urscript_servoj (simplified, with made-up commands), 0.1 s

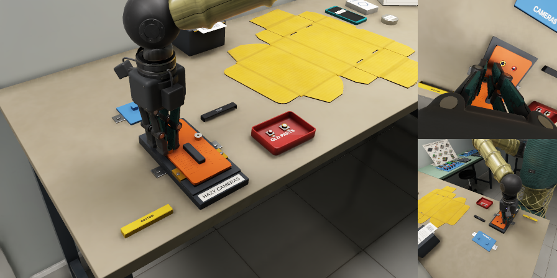R joints 116 11 61 88 -62 -70 51, 755 119 49, 0 0 -100, 25 -97 0, 13. Torso joints 471. Base. Camera 205 328 536, 67 -37 -64, -48 -88 1
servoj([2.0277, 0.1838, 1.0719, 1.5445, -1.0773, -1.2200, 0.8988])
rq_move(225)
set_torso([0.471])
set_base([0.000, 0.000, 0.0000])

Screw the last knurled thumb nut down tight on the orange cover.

servoj([2.0300, 0.1824, 1.0691, 1.5431, -1.0733, -1.2189, 0.9138])
rq_move(191)
set_base([0.000, 0.000, -0.0004])
